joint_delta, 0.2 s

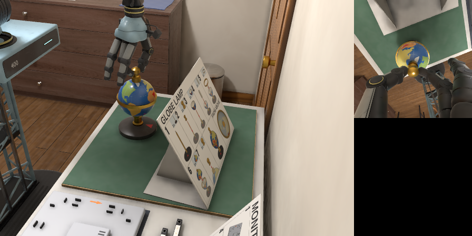R joints -12 17 -4 129 1 35 125, 534 65 257, 0 -1 -100, -46 -89 1, 22, tips 0 -24 175, 30 95 176, 0 22 178, -30 95 176. Torso joints 563. Base. Camera 874 -937 745, -16 82 -54, 98 21 3

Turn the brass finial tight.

R500500499500501500503499t500499500i500500500m500501501r500500500
